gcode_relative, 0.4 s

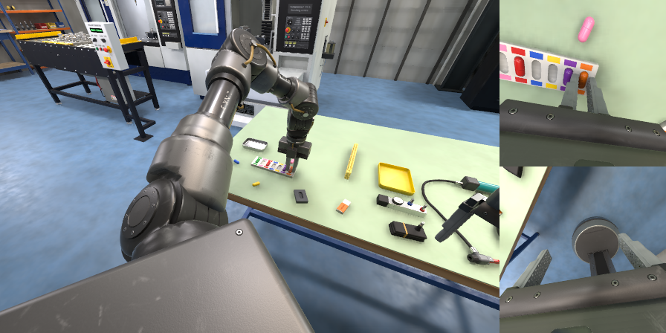R 454 52 236, 0 0 -100, 0 -100 0, 110. L 498 568 25, 0 0 -100, 62 -78 0, 15. Camera 87 78 528, 33 71 -62, 90 -43 0

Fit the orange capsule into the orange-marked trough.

T2 G91 G1 X0.0 Y0.1 Z15.6 A0.4 B-0.2 C0.0 S55.1
